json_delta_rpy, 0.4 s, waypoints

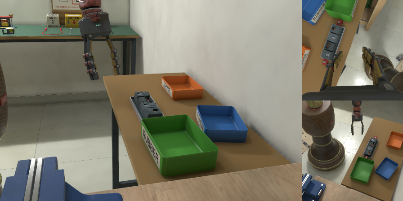R 563 -76 152, 20 -30 -93, -87 -49 -3, 70. Camera 580 -1003 451, 14 91 -40, 99 -13 4

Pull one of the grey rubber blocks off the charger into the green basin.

{"arm": {"position": {"x": 119.6, "y": 101.3, "z": -22.7}, "rotation": {"roll": -10.3, "pitch": -3.6, "yaw": -18.6}}}
